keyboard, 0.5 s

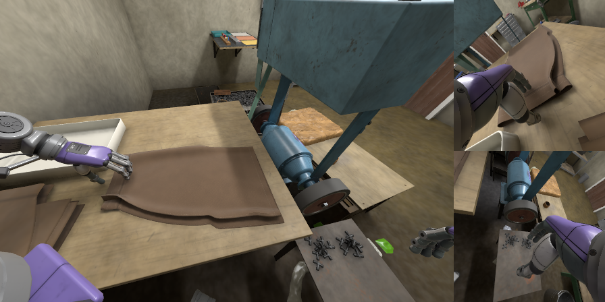R 369 337 30, -8 97 -25, 29 26 92, 69, tips 15 4 124, 21 89 125, 4 89 126, -12 90 122. L -345 387 262, 9 100 2, -97 9 -21, 60, tips 15 -10 124, 21 -85 126, 4 -85 125, -13 -86 122. Base. Head 26 46. Camera 411, 0 72 70, 100 0 0

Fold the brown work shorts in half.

R> x1 L> f6
